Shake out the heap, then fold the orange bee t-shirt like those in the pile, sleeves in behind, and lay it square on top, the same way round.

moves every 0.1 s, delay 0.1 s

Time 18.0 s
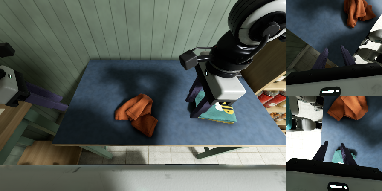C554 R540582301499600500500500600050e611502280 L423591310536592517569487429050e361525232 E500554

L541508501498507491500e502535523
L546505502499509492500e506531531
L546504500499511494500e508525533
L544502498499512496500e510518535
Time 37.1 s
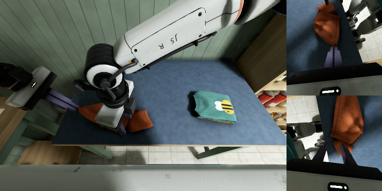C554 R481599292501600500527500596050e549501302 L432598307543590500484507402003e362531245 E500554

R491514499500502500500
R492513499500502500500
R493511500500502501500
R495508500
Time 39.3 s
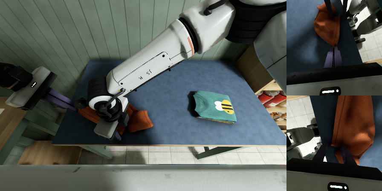C554 R475617291500600500531500595050e539511303 L432598307543590500484507402003e362531245 E500554

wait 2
R500501500
hold
R500501500
R500501500
R500502500
hold
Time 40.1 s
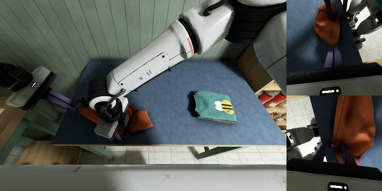C554 R476617291500600500531500595050e539511303 L432598307543590500484507402003e362531245 E500554

hold
R500500500500500500494
hold
hold
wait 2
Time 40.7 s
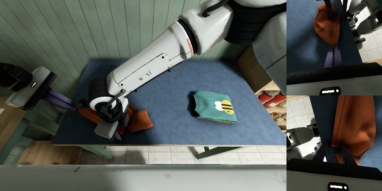C554 R476617291500600500531500595045e539512303 L432598307543590500484507402003e362531245 E500554

hold
R500501500500500500493
hold
hold
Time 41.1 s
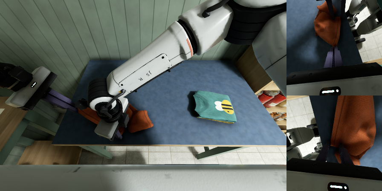C554 R476618291500600500531500595037e539512303 L432598307543590500484507402003e362531245 E500554

R499501500
R500501500500500500491
R500501500
R500501500500500500503
R500502500
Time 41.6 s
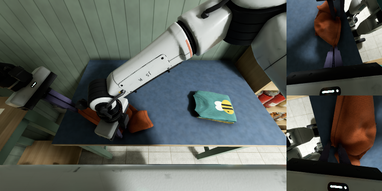C554 R475618292500600500531500595028e539512303 L432598307543590500484507402003e362531245 E500554

R500502500500500500495
R500501500500501500490
R500502500500500500490
R500502500500500500490
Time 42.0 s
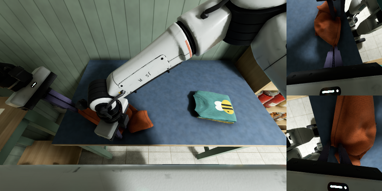C554 R475618292500600501532499595030e538512303 L432598307543590500484507402003e362531245 E500554

hold
R501501499499500500504
R501502499499500500496
R500502499
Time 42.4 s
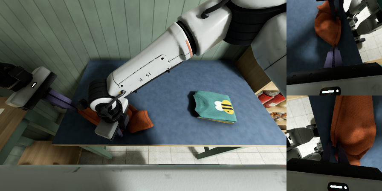C554 R475618292500600501532499595021e539512303 L432598307543590500484507402003e362531245 E500554

hold
hold
hold
hold
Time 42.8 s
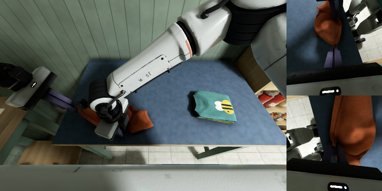C554 R475618292500600501532499595017e539512303 L432598307543590500484507402003e362531245 E500554

R500502499500500500493
hold
hold
hold
R501502499499500500497
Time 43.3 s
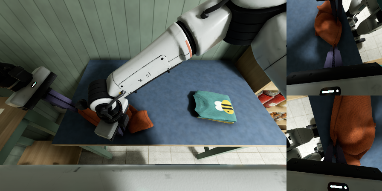C554 R475618292500600501532499595011e538512303 L432598307543590500484507402003e362531245 E500554

R501502499499500500497
hold
hold
R500502499500499499495
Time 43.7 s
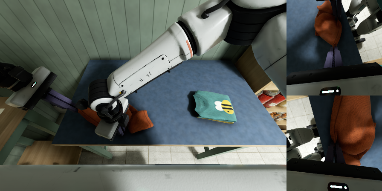C554 R475618292500600501532499595006e539512303 L432598307543590500484507402003e362531245 E500554

hold
R500502500499500500500
hold
hold
